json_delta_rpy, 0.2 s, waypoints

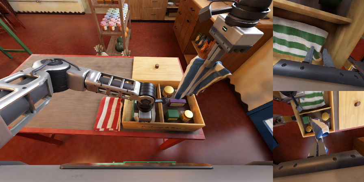R 390 -247 1118, 0 0 -100, 100 0 0, 3. L 307 -35 846, 0 0 -100, -100 3 0, 30. Base. Head 0 54. Camera 113 0 1340, 58 0 -81, 0 -100 0

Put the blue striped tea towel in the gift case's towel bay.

{"right": {"position": {"x": 0.0, "y": 0.0, "z": 0.1}, "rotation": {"roll": 0.0, "pitch": 0.0, "yaw": 0.1}, "grip": 0.01}, "left": {"position": {"x": 1.0, "y": 0.0, "z": 22.0}}, "head": {"pan": 0.0, "tilt": -0.1}}
